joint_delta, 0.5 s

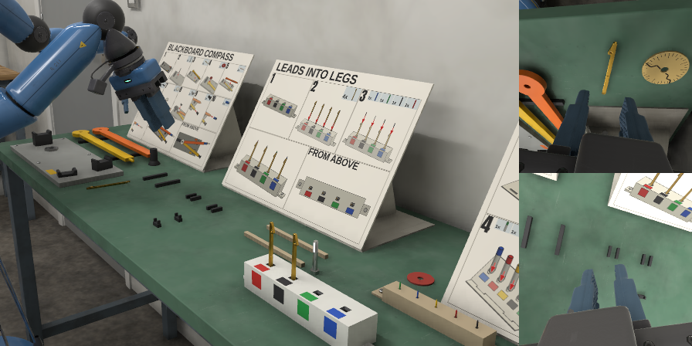R joints 15 -4 136 2 -107 -43, 439 -302 159, 43 -8 -90, 43 -86 28, 22. L joints 19 43 48 22 -104 62, 619 320 63, -9 -42 -90, 98 -21 -1, 36. Torso joints 672. Base. Camera -18 -1365 416, 52 80 -30, 84 -54 0

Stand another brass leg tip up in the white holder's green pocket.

R499500500500500500500 L502499482502524494484 B500500500
